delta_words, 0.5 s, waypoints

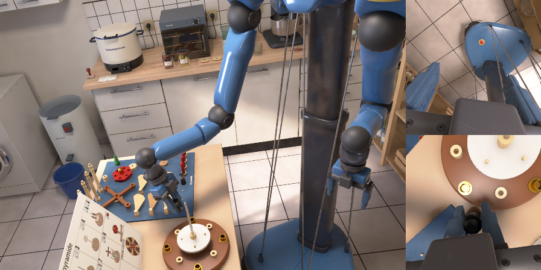R -219 901 852, 32 93 -18, -51 1 -86, 24. L 339 818 746, 0 100 0, -76 0 65, 94. Base. Camera 1008, -8 57 82, 99 14 0

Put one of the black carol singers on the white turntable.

R right 5 up 20 near 100 ccw 18 close 24 L left 1 B500500500
